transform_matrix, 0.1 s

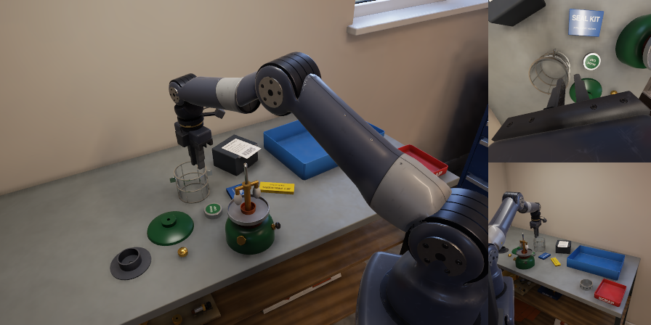R 644 -288 144, 0 0 -100, -88 48 0, 20. Base. Camera 232 449 710, 28 -77 -57, -95 -31 -6
matrix: -0.482 -0.876 -0.002 0.644 -0.876 0.482 0.002 -0.288 -0.001 0.003 -1.000 0.144; gripper: 0.020
base: 0.000 0.000 0.000

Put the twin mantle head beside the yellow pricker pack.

matrix: -0.519 -0.855 -0.003 0.621 -0.855 0.519 0.003 -0.274 -0.001 0.004 -1.000 0.189
